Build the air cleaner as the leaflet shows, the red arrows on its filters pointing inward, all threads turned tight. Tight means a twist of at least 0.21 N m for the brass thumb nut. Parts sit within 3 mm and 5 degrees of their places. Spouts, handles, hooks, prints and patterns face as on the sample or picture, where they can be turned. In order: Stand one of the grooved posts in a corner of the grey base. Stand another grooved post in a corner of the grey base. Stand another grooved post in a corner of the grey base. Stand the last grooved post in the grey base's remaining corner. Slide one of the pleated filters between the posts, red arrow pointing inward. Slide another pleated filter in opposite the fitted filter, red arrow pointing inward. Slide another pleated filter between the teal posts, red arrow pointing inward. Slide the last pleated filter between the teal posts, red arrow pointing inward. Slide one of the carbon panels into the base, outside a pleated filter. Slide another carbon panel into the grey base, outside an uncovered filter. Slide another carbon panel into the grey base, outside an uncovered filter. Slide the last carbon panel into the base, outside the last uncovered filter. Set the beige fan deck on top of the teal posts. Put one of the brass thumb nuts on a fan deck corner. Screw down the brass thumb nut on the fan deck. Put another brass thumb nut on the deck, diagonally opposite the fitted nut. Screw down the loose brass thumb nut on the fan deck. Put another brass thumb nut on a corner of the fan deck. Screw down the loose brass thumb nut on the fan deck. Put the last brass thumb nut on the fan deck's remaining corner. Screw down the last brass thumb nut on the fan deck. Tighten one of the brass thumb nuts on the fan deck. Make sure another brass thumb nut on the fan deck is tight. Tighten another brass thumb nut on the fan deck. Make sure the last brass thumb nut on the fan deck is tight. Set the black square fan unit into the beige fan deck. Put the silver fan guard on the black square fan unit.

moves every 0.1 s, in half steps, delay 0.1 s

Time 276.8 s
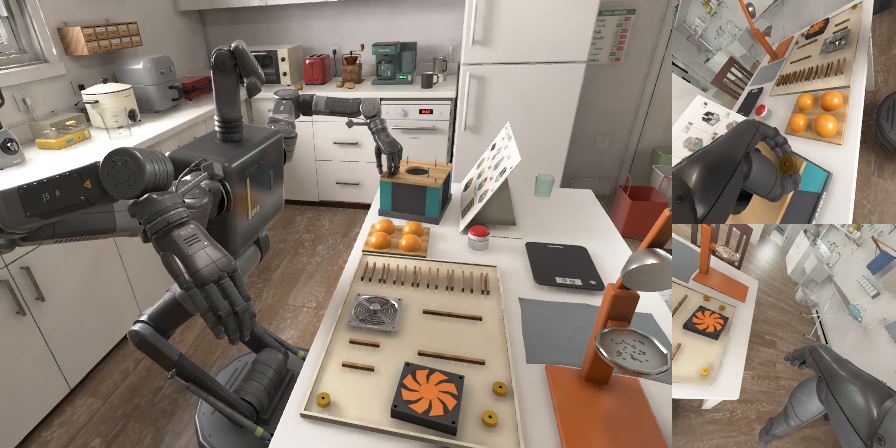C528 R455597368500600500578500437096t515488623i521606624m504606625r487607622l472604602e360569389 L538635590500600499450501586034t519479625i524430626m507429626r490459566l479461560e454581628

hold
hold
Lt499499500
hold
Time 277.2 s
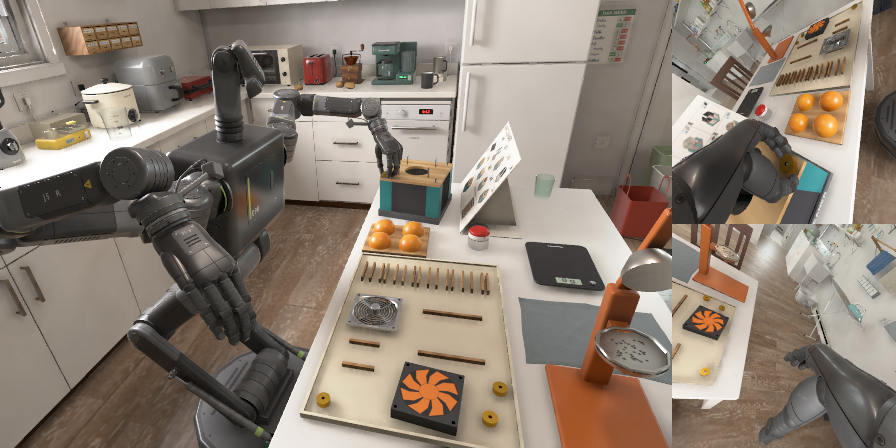C528 R454597368500600500578500437096t515488623i521606624m504606625r487607622l472604602e360569389 L538635590500600499450501586032t515477624i524430626m507429626r490459566l479461560e454581628

hold
Lt500495500i500506500m500506500
L500500498500502500500t500490500
Lt500493500i500506500m500506500
L502500498500504500500t500501500i500506500m500506500
L502500498500506500500t501486496i499508498m499508497r500500499l500499499
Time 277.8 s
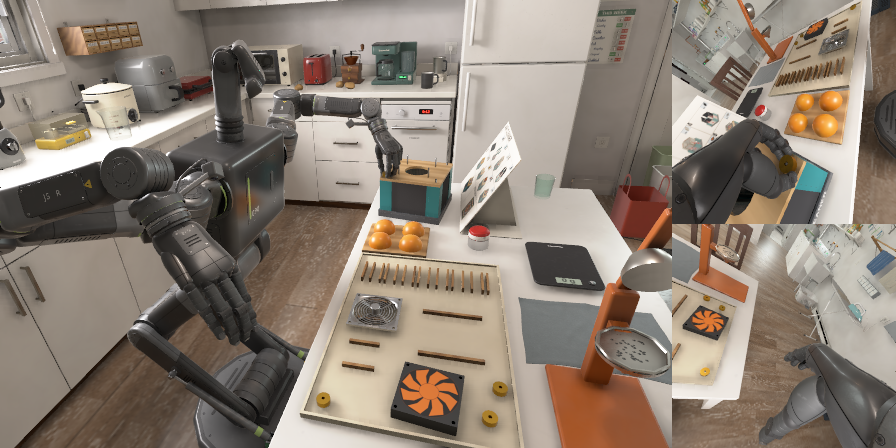C528 R454597368500600500578500437096t515488623i521606624m504606625r487607622l472604602e360569389 L538635590500600499451501587022t515473625i524436626m507435626r490459566l479461560e454581628

L502500498502514500500t503469488i497515494m499514493r500500497l500500497
L500500500502536500500t505457479i496520491m499518490
L502500500500560500500r500500497l501500497
L502498498500574500500i497522491m499519491r500500497l501499497
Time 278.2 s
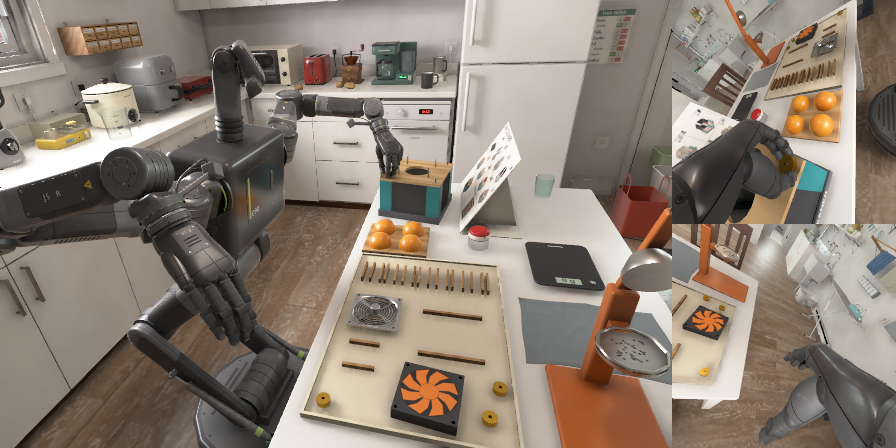C528 R454597368500600500578500437096t515488623i521606624m504606625r487607622l472604602e360569389 L538635590500600500466500594018t515470624i523437625m506437625r490459563l479461557e460583629

L500498498500578500500i497523491
L500498498500578500500t504461481i497522491r500500497l500500498
L500500498502576500500t504463483i496520492m499517492l500500498
L501500496502576500500t503466485i497519493m499516492r500499497l500500498
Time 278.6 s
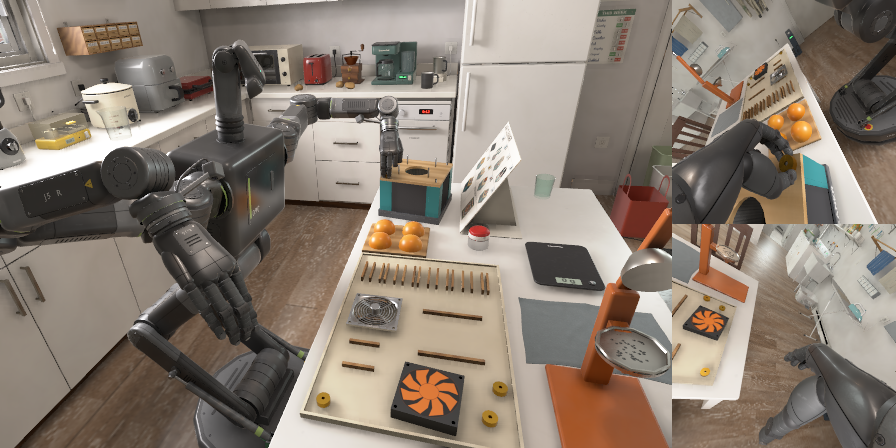C528 R455597368500600500578500437096t515488623i521606624m504606625r487607622l472604602e360569389 L538635590501600499519501598018t516470624i525437625m506437625r490460560l479460554e473587627

L501498496502578500500t503468487i497518494m499515493l500499498
L500498498500578500500t502469488i497517494m499514494r500499498
L500500498502574500500t502471488i496515494m500513494l500499499
L500498498502550500500t501472489i497514495m501512495r499499499l500499499
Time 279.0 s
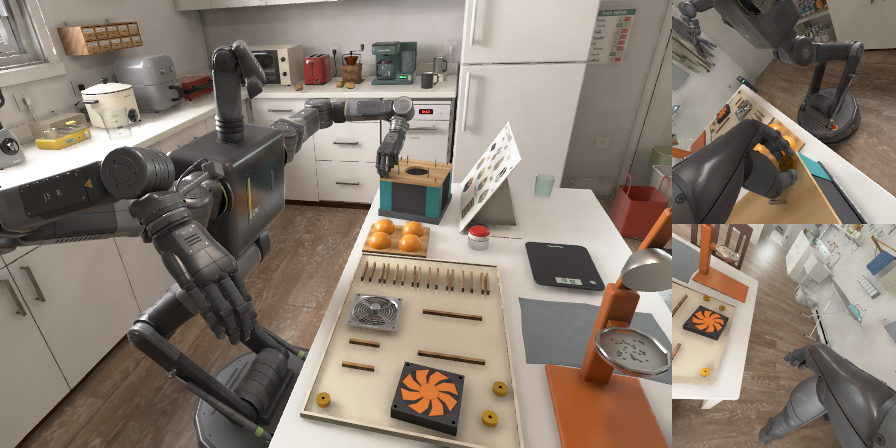C528 R455597368500600500578500437096t515488623i521606624m504606625r487607622l472604602e360569389 L538635590501600499567500574017t517470624i524438625m505438625r490459557l479459552e486591623

L501498496502526502500t500473490r499499499
L500498498500514502500t498471488i497516494
L500500498500512500500r500499499
L500500498500512500500
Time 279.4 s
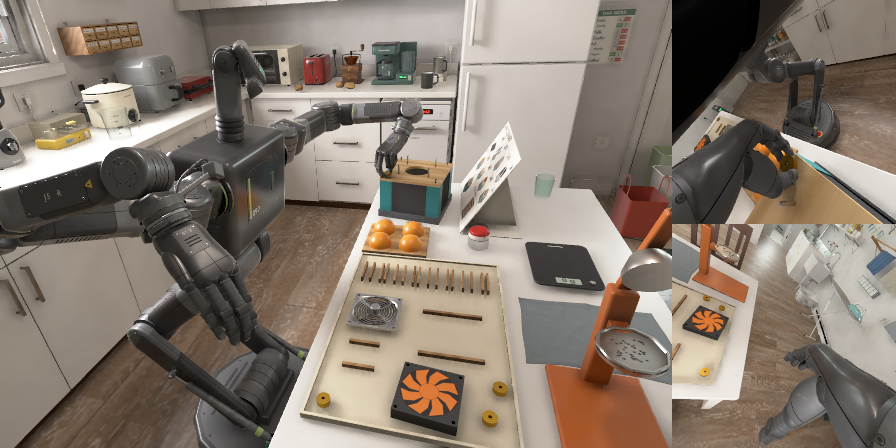C528 R455597368500600500577500437096t515488623i521606624m504606625r487607622l472604602e360569389 L538635590500600499581501559018t518470624i524437625m506438625r490458556l478459551e489592622

L500498498500510500500
L500500498500510500500
L500500498500512500500e506496499
L501500496502512500500t497470488m500513494
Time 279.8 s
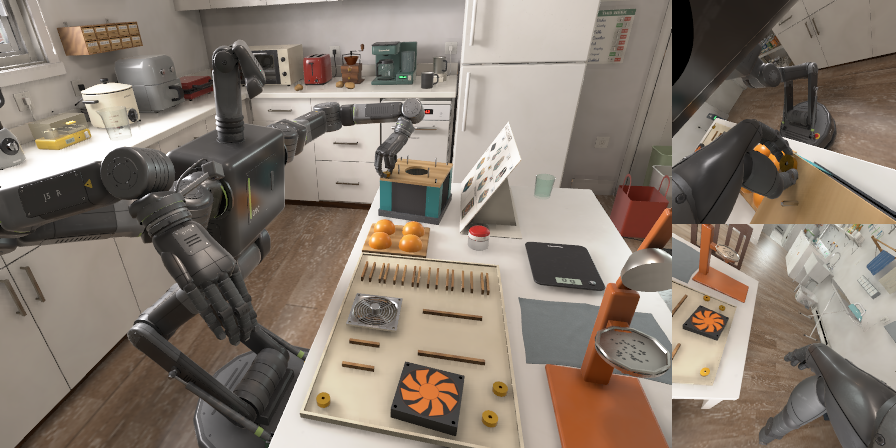C528 R455597368500600500578500437096t515488623i521606624m504606625r487607622l472604602e360569389 L538635590500600499585500553018t518470624i524437625m506438625r490457556l478459551e490592621

L500500498500512500500e506496499
L500500498500512500500e506498499
L500500498500512500500e506494499
L500500498500512500500e506492499
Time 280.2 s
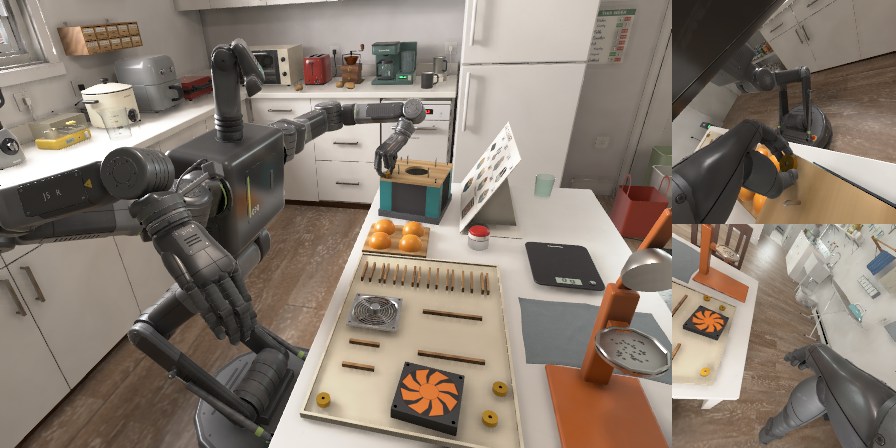C528 R455597368500600500578500437096t515488623i521606624m504606625r487607622l472604602e360568389 L538635590500600499589500546018t518470624i524437625m506438625r490457556l478459551e491591621

Re500500502 L500500498500510500500t496470487e502474498
Le502478498
L500498500
Lt495468487i497517494
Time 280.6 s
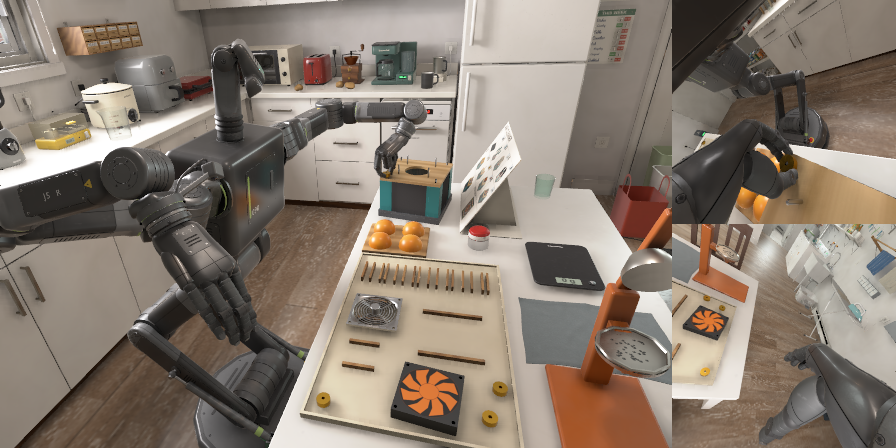C528 R454597368500600500578500437096t515488623i521606624m504606625r487607622l472604602e360568389 L538635590500600500591500542018t518470624i524437625m506438625r490457556l478459551e491588621

hold
Lt496469487
Lt498472489i498515495m500512495
Lt498487496i499507498m500506498
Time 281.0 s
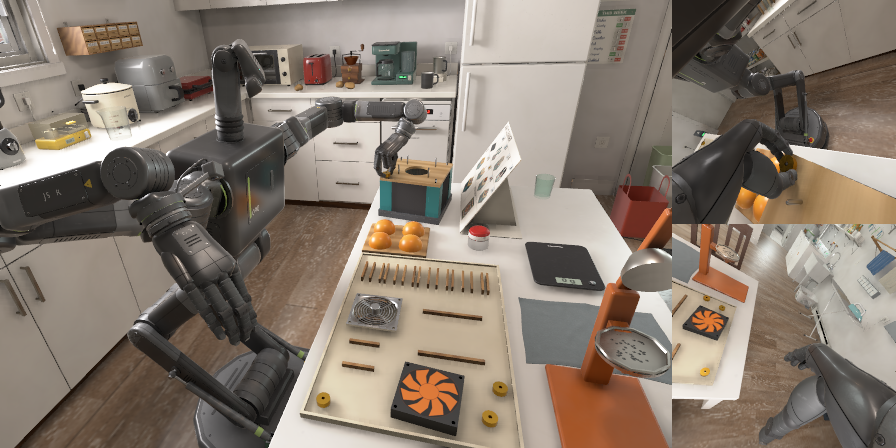C528 R454597368500600500577500437096t515488623i521606624m504606625r487607622l472604602e360568389 L538635590500600499591500542018t517470624i524437625m506438625r490457556l478459551e491588621

Lt501500500i500499500m499500500
Lt500501500m500499500
Lt499501500i499498500m500498500
Lt499501500i499498500m501497500
Lt499503500i500496500m500496500
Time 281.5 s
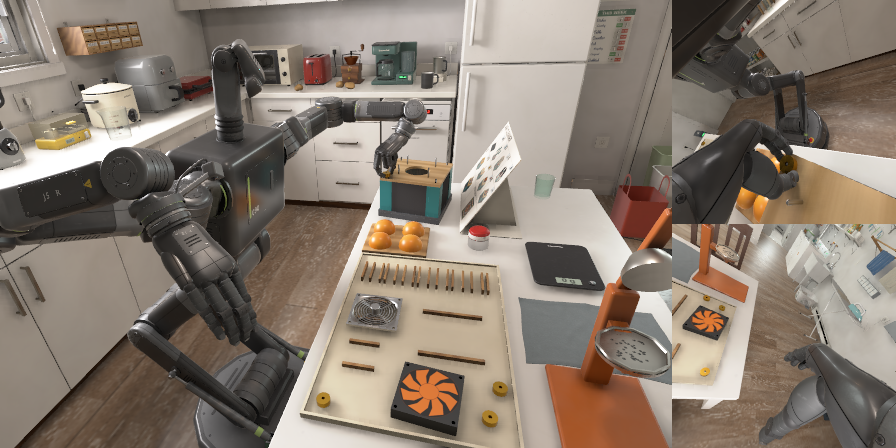C528 R454597368500600500578500437096t515488623i521606624m504606625r487607622l472604602e360568389 L538635590500600499591500541024t517473625i524434626m506435625r490457556l478459551e491588621

Lt498509500i500491500m501490500r500502504l500500503
Lm500491500r500501504l500501503
Lt499505500m500494500r500502507l501502506
Ll500501503
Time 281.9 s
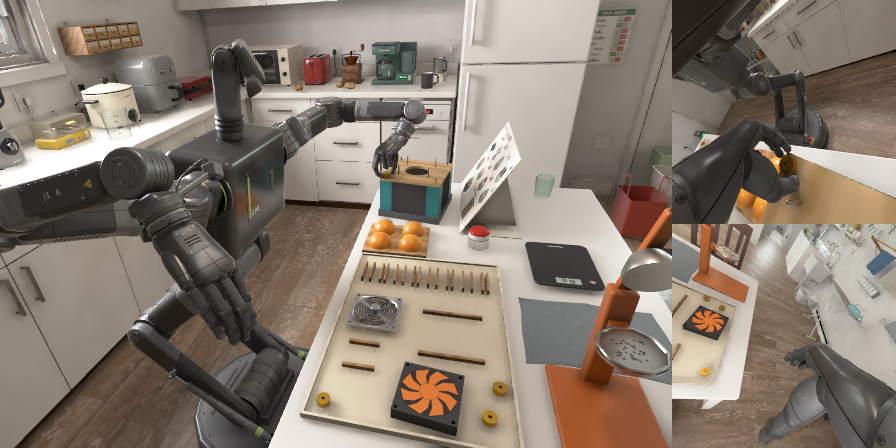C528 R454597368500600500578500437096t515488623i521606624m504606625r487607622l472604602e360568389 L538635590500600499591500541041t516481625i524426626m506425625r490459561l478460555e491588621

Lr500501505l500500503
Lr500500502l500500502
Lr500500502
Lt500499500
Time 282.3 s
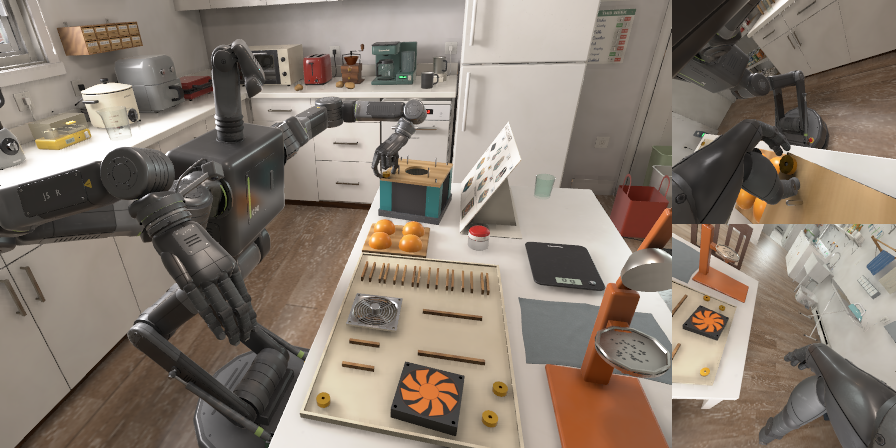C528 R454597368500600500578500437096t515488623i521606624m504606625r487607622l472604602e360568389 L538635590500600499591500541041t516481625i524425626m506425625r490460566l478460558e491588621

Ll501500501
L500498498
L500492498502492500500
L502486498502482500500l500501501
L502476498500474500500
L502466498500474500500
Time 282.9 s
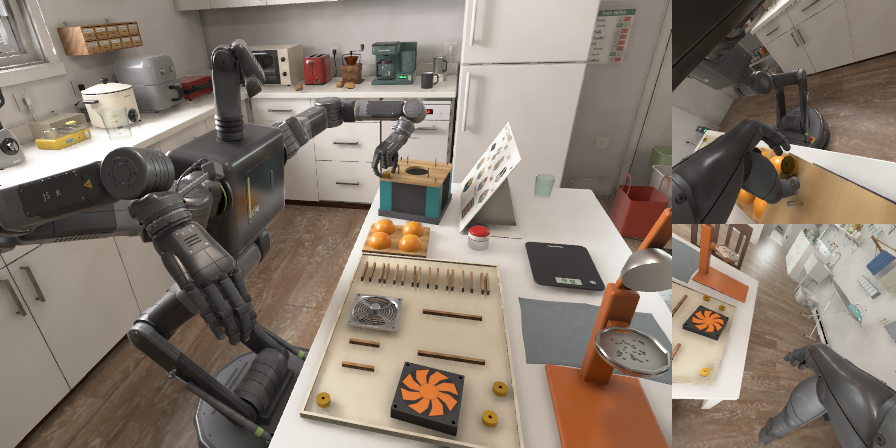C528 R454597368500600500578500437096t515488623i521606624m504606625r487607622l472604602e360568389 L538633590500600500587500548040t516481625i524425626m506425625r490460566l479461559e490588621

L502454488500474500500
L503442462500474500500
L504440432500472500500
Re500500502 L504458407500472502500e514476492
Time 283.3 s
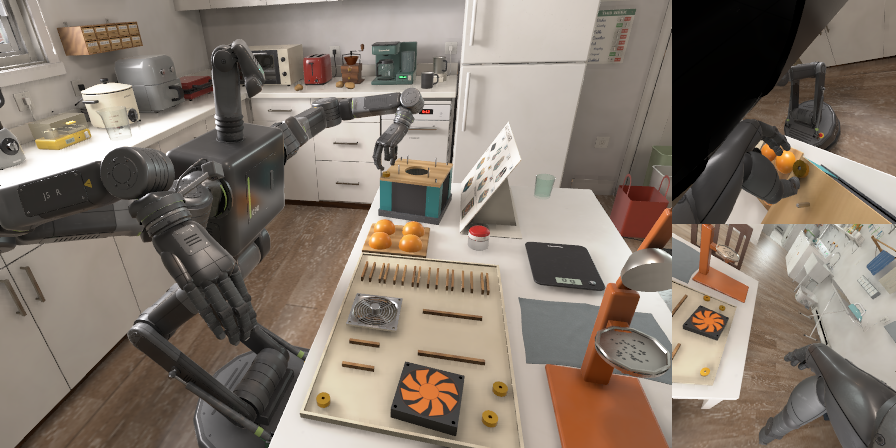C528 R454597368500600500578500437096t515488623i521606624m504606625r487607622l472604602e360568389 L538624585501600500577499564040t516481625i524425626m506425625r490460566l479461560e490587621

L504480397500472502500
L504490395500470500500
L504496397500470500500
L503500399498470500500
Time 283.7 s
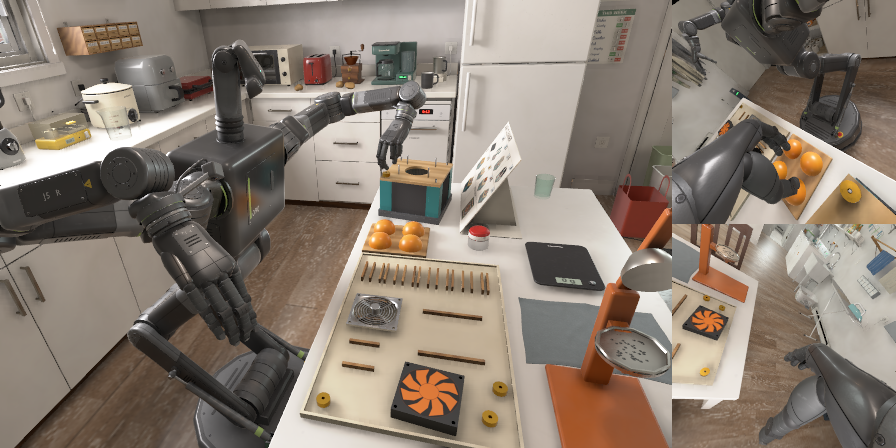C528 R454597368500600500577500437096t515488623i521606624m504606625r487607622l472604602e360568390 L539619562500600501560499580040t516481625i524425626m506425625r490460566l479461560e494582619

L503500399498472500500
L504502397498472500500
L506502397498470500500
L505502399498470500500
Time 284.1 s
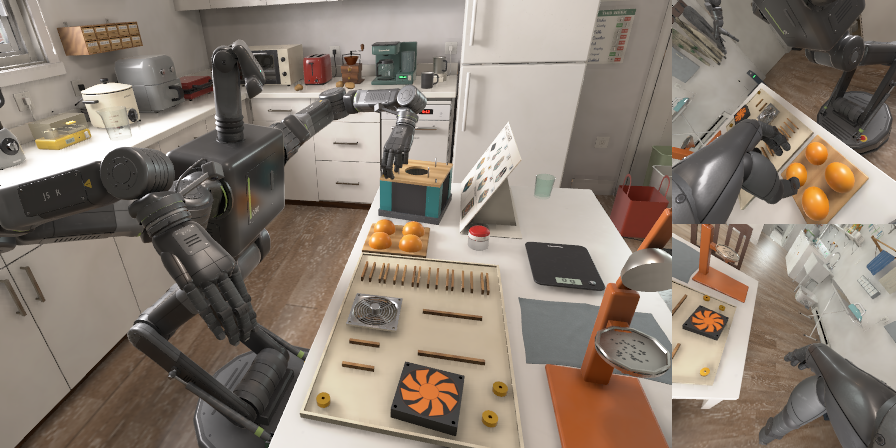C528 R454597368500600500577500437096t515488623i521606624m504606625r487607622l472604602e360568390 L539619545500600501545499589040t516481625i524425626m506425625r490460566l479461560e499578615

L506502397498470500500
L503502399500472500500e537462462
L505502399500472498500e538460458
L505502399498472498500e537458454
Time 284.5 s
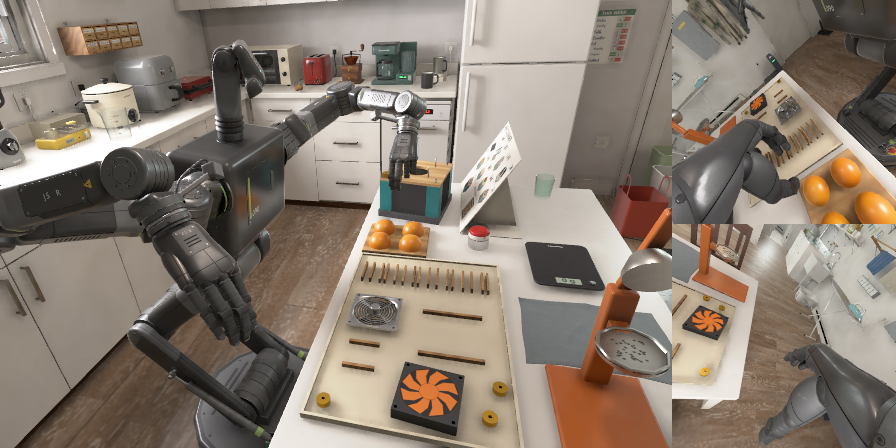C528 R454597368500600500578500437096t515488623i521606624m504606625r487607622l472604602e360568390 L539620524499600501526499596040t516481625i524425626m506425625r490460566l479461560e506571608

L504502397498470500500e538456448
L503504399498470500500e539456440
L505504399498472498500e538454432
L506506397498472498500e536448421
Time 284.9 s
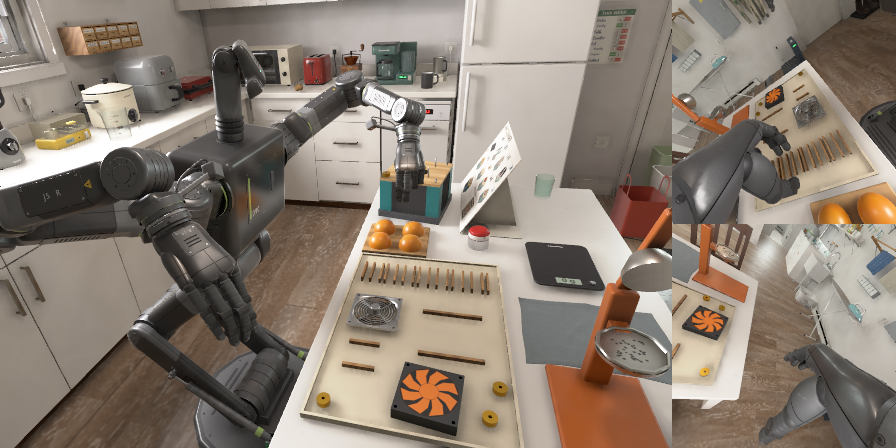C528 R454597368500600500577500437096t515488623i521606624m504606625r487607622l472604602e360568390 L540620501499600501504499600040t516481625i524425626m506425625r490460566l479461560e514562595

L505502403498470498500e528448420
L505500426498470500500e517458436
L503496450498476500500e511476457
L502498478498486500500e505490481
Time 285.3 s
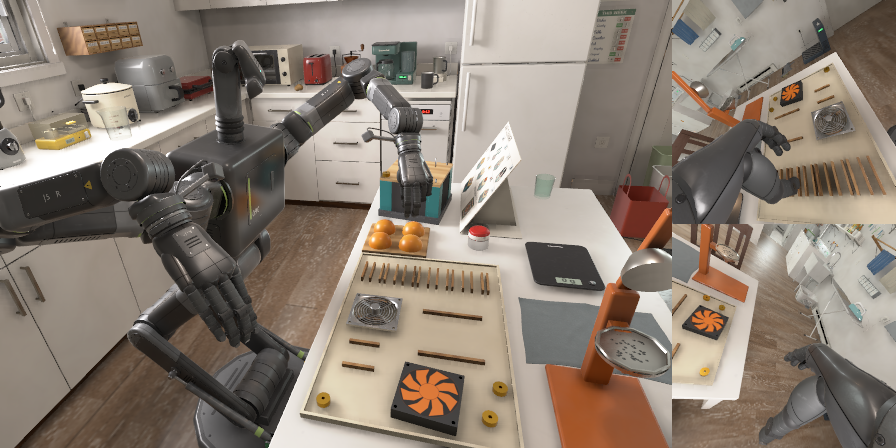C528 R455598367500600500578500437096t515488623i521606624m504606625r487607622l472604602e360568390 L541620486499600500486500599040t516481625i524425626m506425625r490460566l479461560e519553582

L501500496e501498494
hold
hold
hold
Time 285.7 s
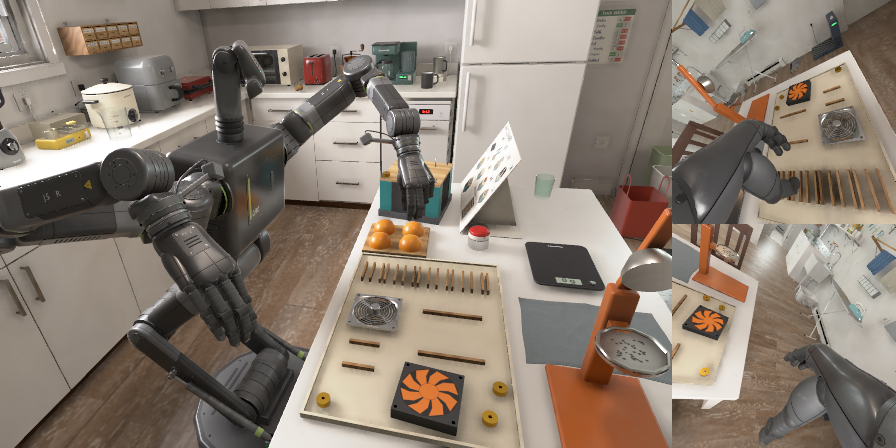C528 R455597367500600500578500437096t515488623i521606624m504606625r487607622l472604602e360568390 L541620484500600500482500598040t516481625i524425626m506425625r490460566l479461560e519553581

hold
L502500502
L501500504
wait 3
B501498498
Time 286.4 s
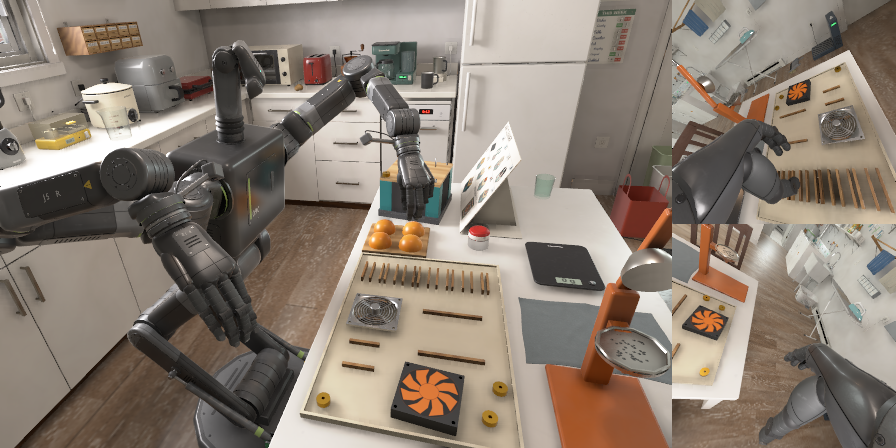C528 R454597367500600500577500437096t515488623i521606624m504606625r487607622l472604602e360568390 L541620485500600500482500598040t516481625i524425626m506425625r490460566l479461560e519553582

B506488488
L502500500502500500500 B513473474
B518460461
B521454455
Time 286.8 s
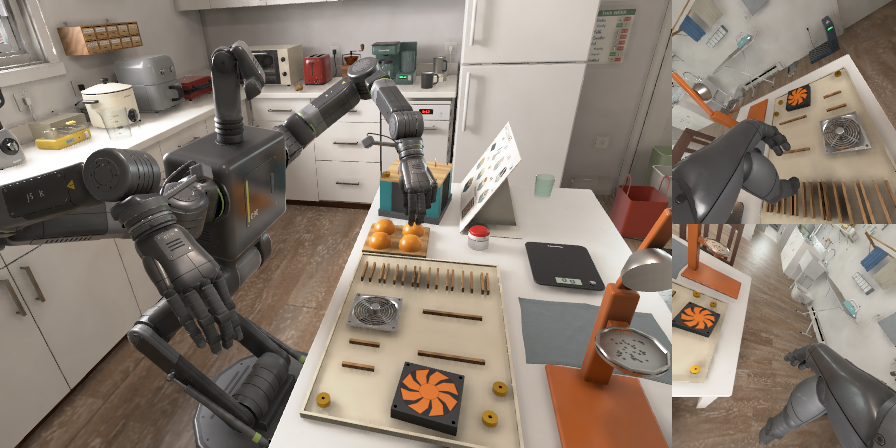C528 R445597353499600500572500430096t515488623i521606624m504606625r487607622l472604602e354568384 L541620462500600500490500600040t516481625i524425626m506425625r490460566l479461560e525553564

B520456457
B517465466
B509481481
hold
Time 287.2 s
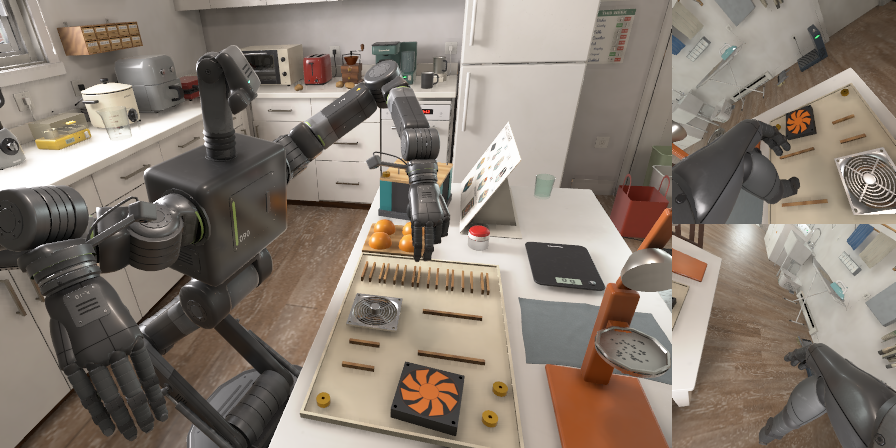C528 R434598336500600501566501425096t515488623i521606624m504606625r487607622l472604602e344568375 L538621437500600502499498600040t516481625i524425626m506425625r490460566l479461560e533553538

hold
hold
hold
L498500488
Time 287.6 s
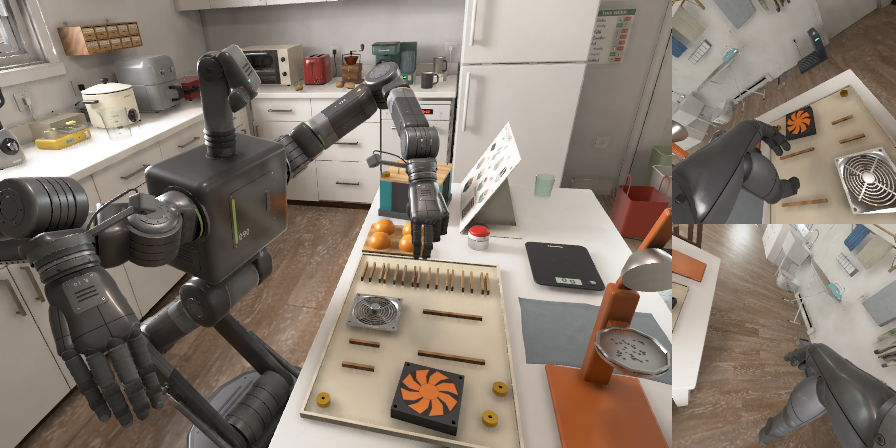C528 R434597339500600500566500425096t515488623i521606624m504606625r487607622l472604602e344568376 L538620441500600500499500600040t516481625i524425626m506425625r490460566l479461560e533553539

hold
hold
hold
hold
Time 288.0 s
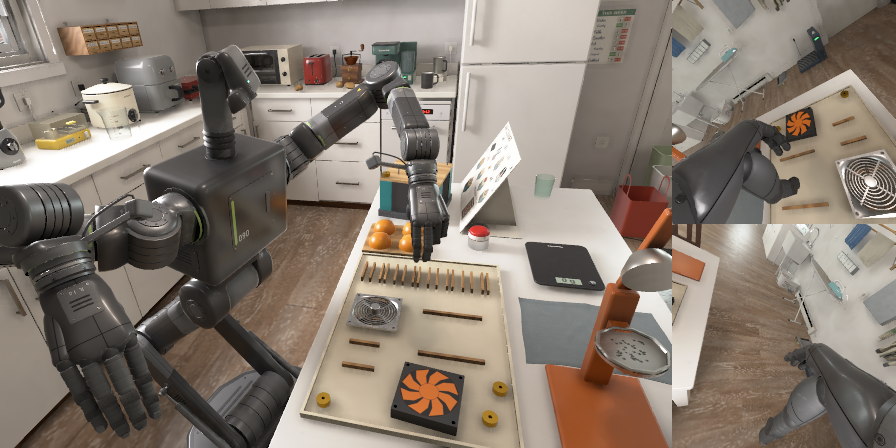C528 R434597338500600500566500425096t515488623i521606624m504606625r487607622l472604602e344568376 L538620439500600501499499600040t516481625i524425626m506425625r490460566l479461560e533553538

hold
E502500
E519495
E546488
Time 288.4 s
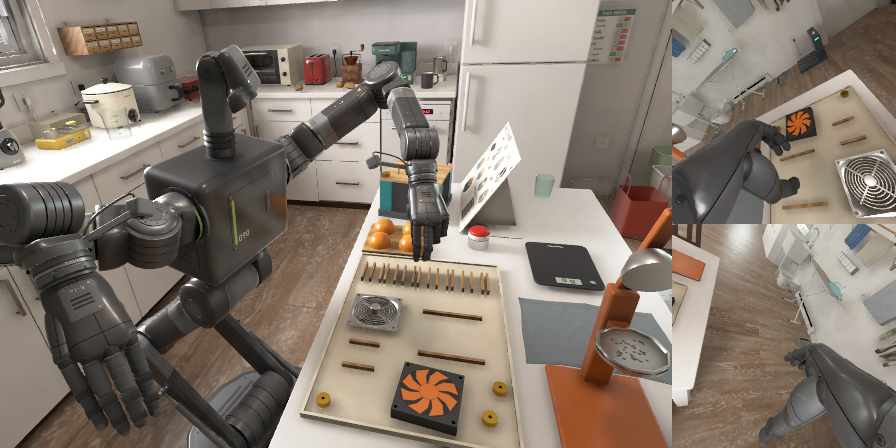C528 R434598338500600500566500425096t515488623i521606624m504606625r487607622l472604602e344568376 L538620439500600501499499600040t516481625i524425626m506425625r490460566l479461560e533553538

E572481
E579479
E564483
hold
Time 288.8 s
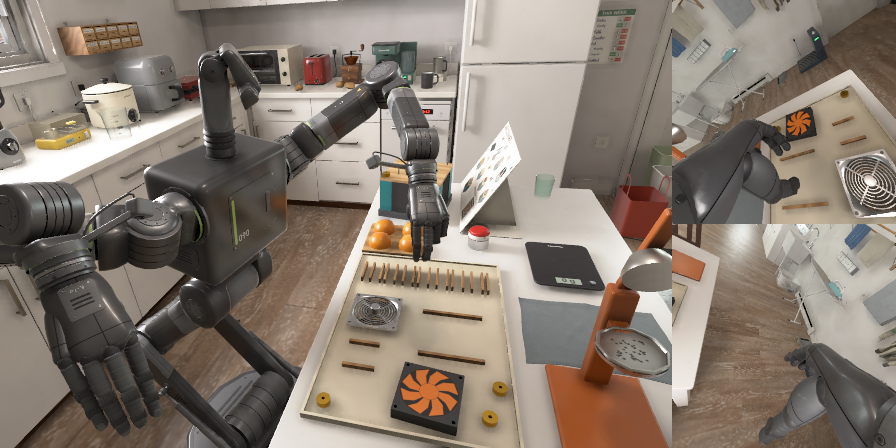C528 R434597338500600500566500425096t515488623i521606624m504606625r487607622l472604602e344568376 L538620439500600501499499600040t516481625i524425626m506425625r490460566l479461560e533553538

hold
hold
hold
hold
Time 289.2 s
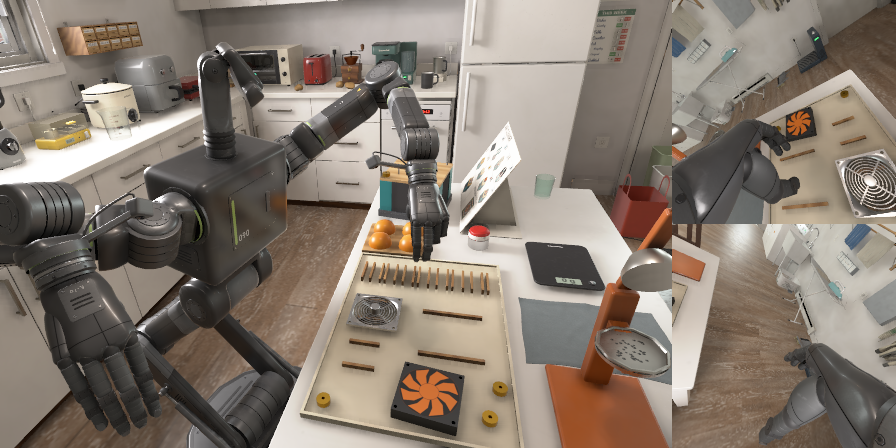C528 R434597338500600500566500425096t515488623i521606624m504606625r487607622l472604602e344568376 L538620439500600501499499600040t516481625i524425626m506425625r490460566l479461560e533553538

hold
L503498499t499499500i500502500m500501500
L512492485t500496499m500502499
L524488466t500499500m500502500
L541504445500498500500
L551528430e524514423
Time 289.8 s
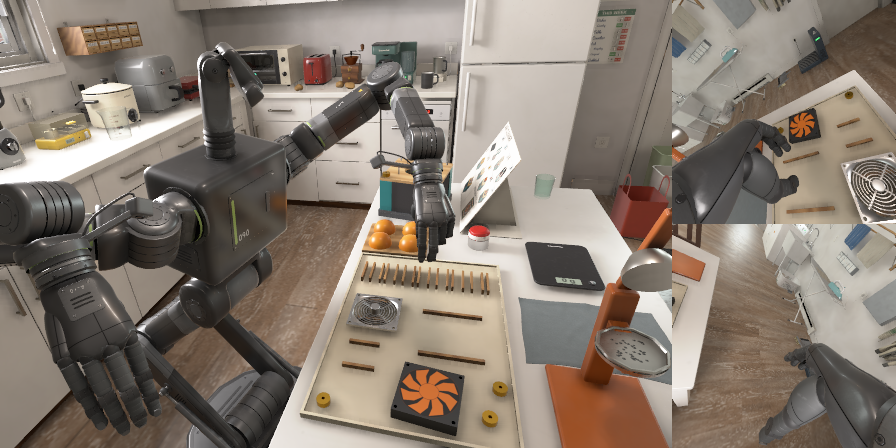C528 R434597338500600500566500425096t515488623i521606624m504606625r487607622l472604602e344568376 L542619433500600501498499600037t515479624i524427626m506427625r490460566l479461560e535554532

L557546421500496500500
L557552421
L556556423498496499500
L555560425
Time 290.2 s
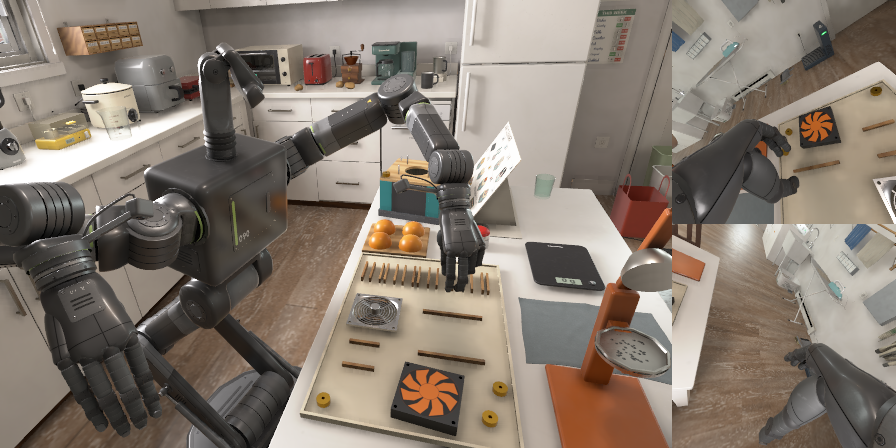C528 R434598338500600500566500425096t515488623i521606624m504606625r487607622l472604602e344569376 L555631415499600501496499600037t515480625i524427626m506427625r490460566l479461560e540561514

L555560425499496497500e513552413
L555562425e505558410
L553562426
L551564430496498499500
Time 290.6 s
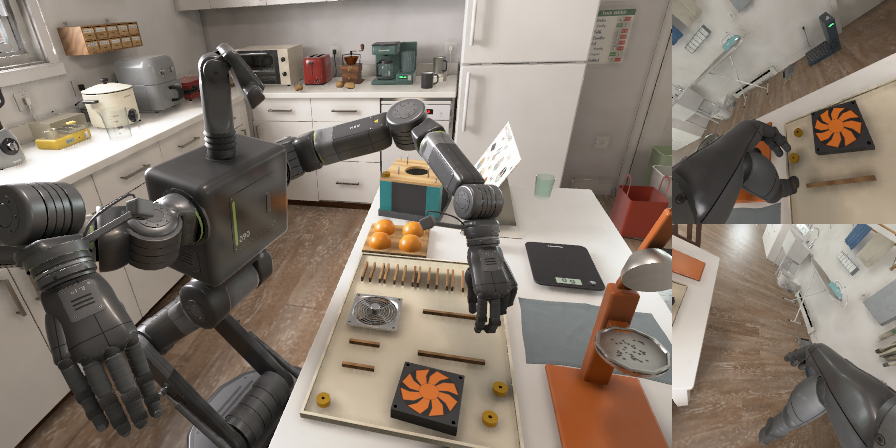C528 R434597338500600500566500425096t515488623i521606624m504606625r487607622l472604602e344568376 L564642401500600501495499600037t515480625i524427626m506427625r490460566l479461560e542574496

L544570442498496499500
L535564454
L521554474
L510540491
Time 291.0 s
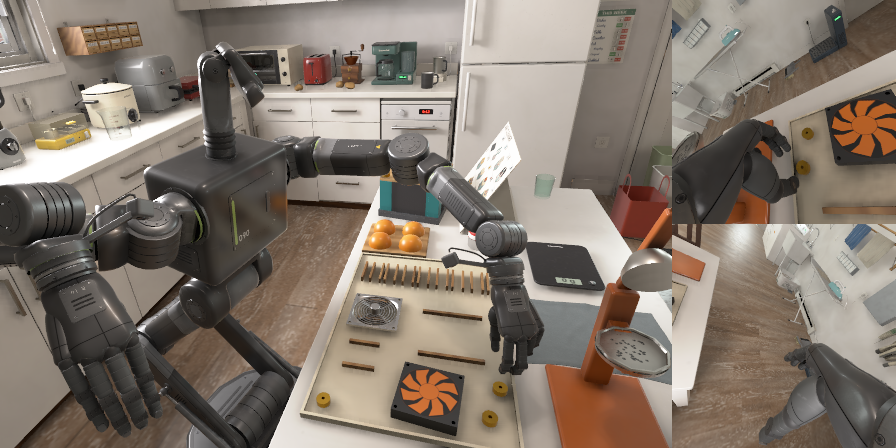C528 R434598338500600500566500425096t515488623i521606624m504606625r487607622l472604602e344568376 L571656391499600501493499600037t515480625i524427626m506427625r490460566l479461560e540589483

L504522501
hold
hold
hold
hold
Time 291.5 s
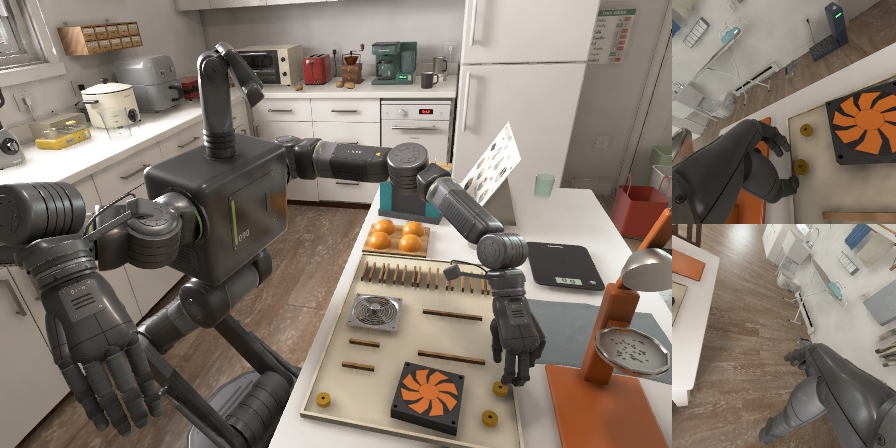C528 R434598338500600500566500425096t515488623i521606624m504606625r487607622l472604602e344568376 L572659391500600501493499600037t515480625i524427626m506427625r490460566l479461560e539591483

hold
L499496502
hold
L499496502
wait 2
L498514499498500499500e498504495
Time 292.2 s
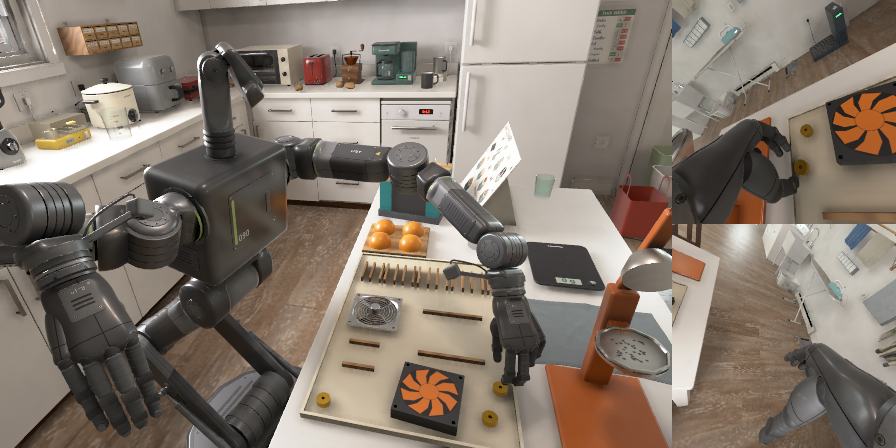C528 R434598338500600500566500425096t515488623i521606624m504606625r487607622l472604602e344568376 L572658391500600501493499600037t515480625i524427626m506427625r490460566l479461560e540591483

L497532497e495516490
L497546497e494528487
L500548500
L499542502
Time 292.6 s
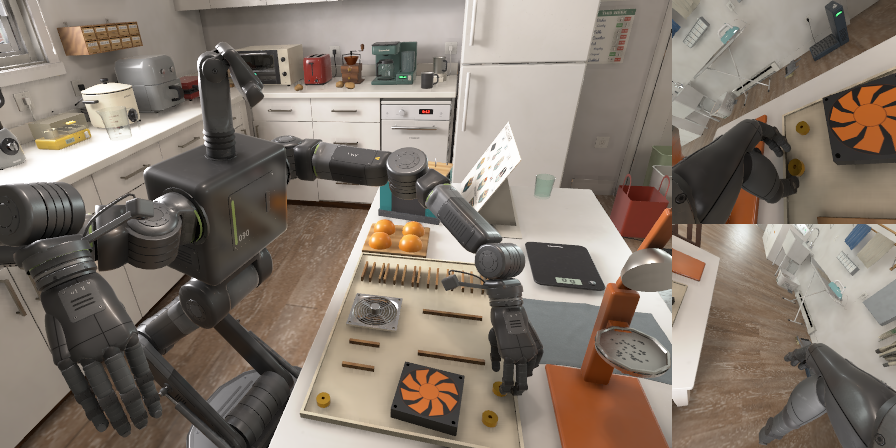C528 R434598338500600500566500425096t515488623i521606624m504606625r487607622l472604602e344568375 L571668390500600500493500600037t515480625i524427626m506427625r490460566l479461560e539595481

L499530502
L499514502
hold
hold
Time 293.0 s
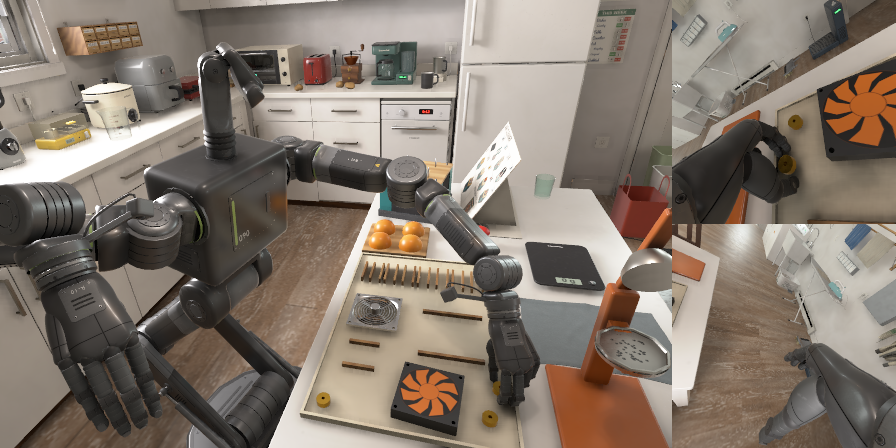C528 R434598338500600500566500425096t515488623i521606624m504606625r487607622l472604602e344568376 L571671390500600500493500600037t515480625i524427626m506427625r490460566l479461560e538599480

hold
Lt500495500i500506500m500505500
hold
Lt500495500i500506500m500505500
Lt500495500i500506500m500505500
Lt500495500i500506500m500505500
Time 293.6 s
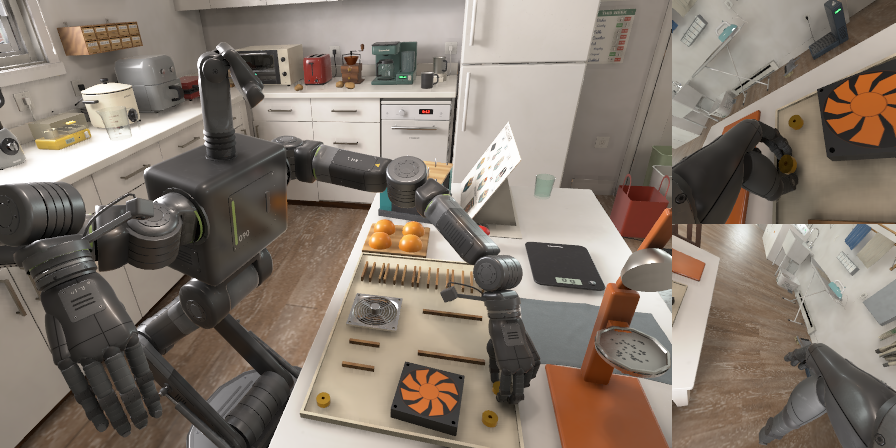C528 R434598338500600500566500425096t515488623i521606624m504606625r487607622l472604602e344568376 L571671390500600500493500600025t515474625i524435626m506433626r490460566l479461560e538599480

Lt500495500i500507500m500505500
Lt500500499i500501499
Lt500493498i499504498m500502498l500500499
Lt501486497i499506498m500504498r500500497l501500498
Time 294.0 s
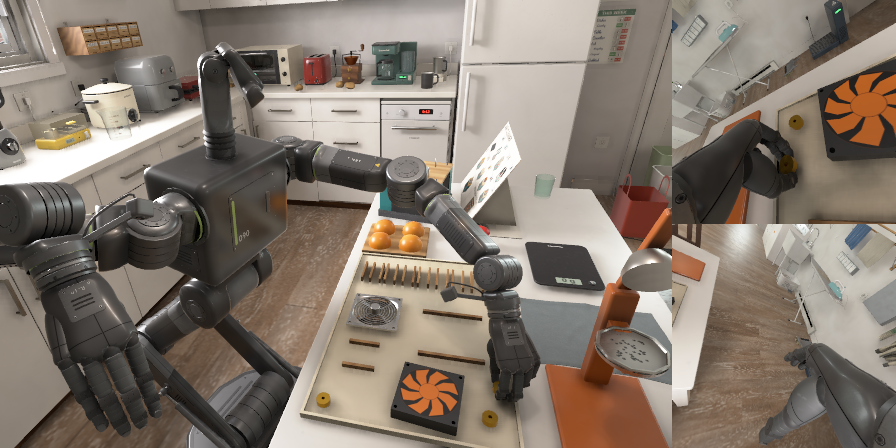C528 R434598338500600500566500425096t515488623i521606624m504606625r487607622l472604602e344568376 L571671390500600500493500600022t515474625i524437626m506437626r490460566l479461560e538599480

Lt502482495i499508498m500506497l501500497
L499484502t502484496r500500497
L499458502i498509497m500507497r500500497l501499497
L502434518500498500500r500500497
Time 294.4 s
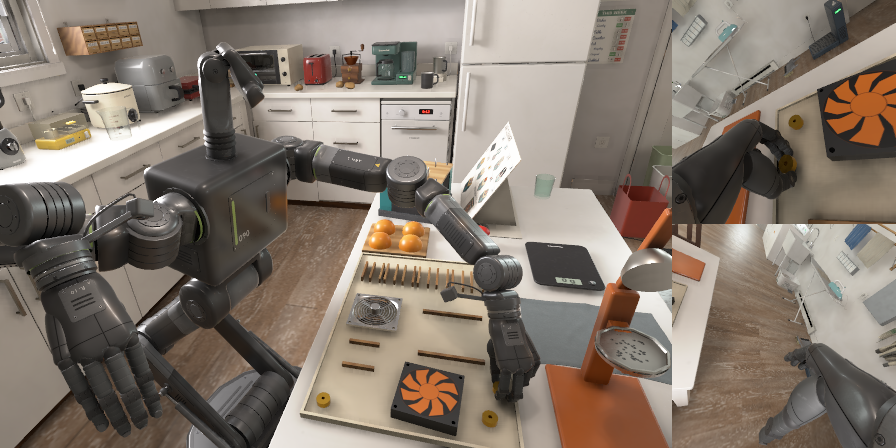C528 R434598338500600500566500425096t515488623i521606624m504606625r487607622l472604602e344568376 L571668390500600500493500600020t515472624i524437626m506436625r490460562l479461556e539596481

L504424545500494500500r500500497l500499498e521428556
L509430576500488500500r500500497l500500498e524414580
L510446601500480500500
L512464608499472502500r500499497l500499498
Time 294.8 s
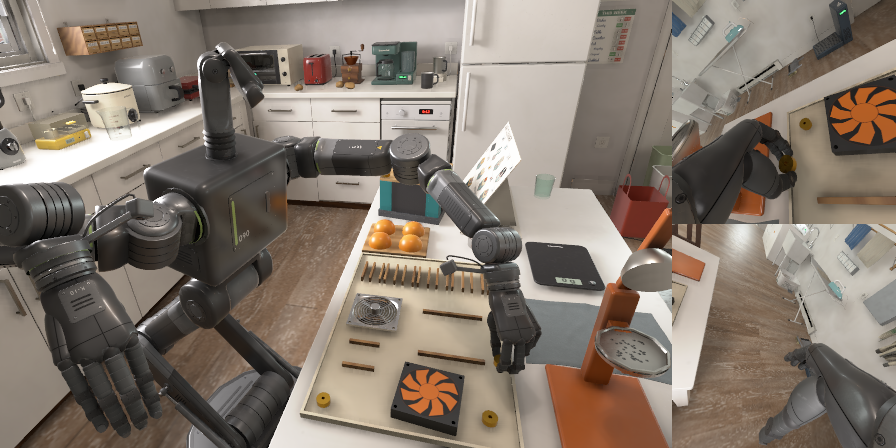C528 R434598338500600500566500425096t515488623i521606624m504606625r487607622l472604602e344568375 L573655403501600500485500599020t515472625i524437626m506437625r490460559l479460553e543581496

L510474605499464502500e502432593
L506482578499470502500e497452568
L501490541500482500500r499499499l500499499e498476533
Le500496506
